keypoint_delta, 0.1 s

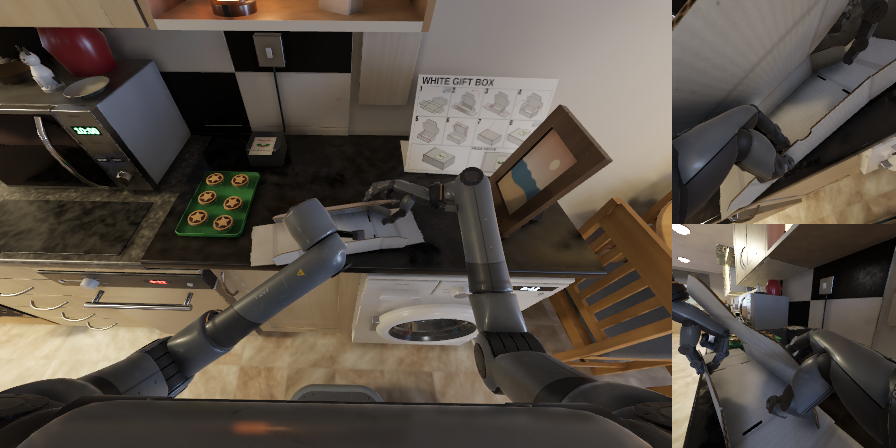R 116 512 444, -69 70 -20, -60 -39 70, 60, tips 17 13 123, 27 89 125, 6 89 125, -13 40 67. L -31 540 342, 2 99 -12, 6 -12 -99, 0, tips 16 -36 123, 24 -50 123, 6 -49 122, -14 -43 56. Base. Head 1 52. Camera 590, 0 79 61, 100 0 0

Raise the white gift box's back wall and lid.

R499517492494496511509506489t500500500i499484500m500486499r500500499 L502513501498499491498501500t504470486i499513494m500511494r500500500 B500500500
